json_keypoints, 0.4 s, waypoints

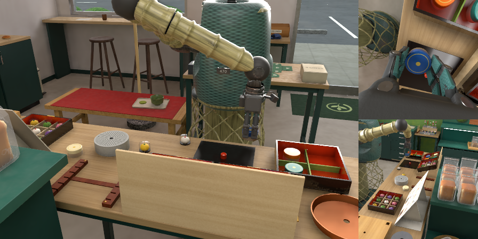R 498 155 946, -1 -1 -100, 100 3 -1, 55. Base. Camera 1548 201 1460, -87 -27 -42, -29 96 -1
{"arm": {"points": [499.3, 156.5, 1065.5, 460.7, 154.1, 946.0, 535.4, 156.1, 945.2]}, "base": [0.0, 0.0, 0.000]}

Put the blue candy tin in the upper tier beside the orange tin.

{"arm": {"points": [504.4, 302.3, 1068.5, 468.2, 301.1, 948.7, 539.0, 303.0, 948.3]}}
